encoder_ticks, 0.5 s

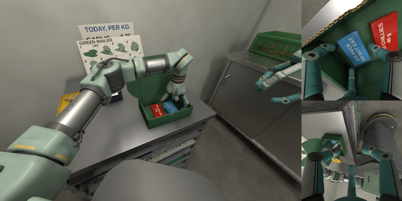R joints 133 57 -114 89 -76 106 -2, 464 -288 1089, 0 50 -87, -100 0 0, 60, tips 0 -38 147, 33 19 147, -33 19 147. L joints 94 5 -90 69 -123 113 149, 561 -16 886, 0 0 -100, -53 85 0, 91, tips 0 54 147, 46 -27 147, -47 -27 147. Torso joints 259. Base. Head 11 41. Camera 109 15 1302, 73 15 -66, 20 -98 0
3557,2701,747,3058,1182,3255,2020,60,0,-38,147,33,19,147,-33,19,147,3120,2110,1030,2832,647,3328,3742,91,0,54,147,46,-27,147,-47,-27,147,259,0,0,2048,2178,2519

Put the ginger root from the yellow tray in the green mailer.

3557,2700,747,3058,1182,3255,2021,60,0,-38,147,32,20,147,-33,20,147,3198,2197,1078,3064,682,3410,3843,92,0,54,147,47,-28,147,-47,-27,147,259,0,0,2048,2178,2519
